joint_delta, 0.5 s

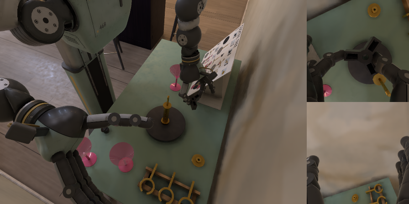R joints 25 140 -58 143 34 -16 -143, 489 -434 480, 98 7 -17, 0 -93 -38, 126, tips 0 -75 145, 23 74 147, 0 74 147, -23 74 147. L joints 111 10 -108 109 -64 -6 -107, 517 -50 239, 34 -16 -93, -42 -91 0, 38, tips 0 29 144, 23 -78 145, 0 -26 146, -23 -77 145. Torso joints 767. Base. Camera 570 -487 761, -28 53 -80, 88 48 1

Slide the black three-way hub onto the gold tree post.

R499500503500498499502500 L565472572634445534657486t500478493i500500500m500532488r500500500 B500500500
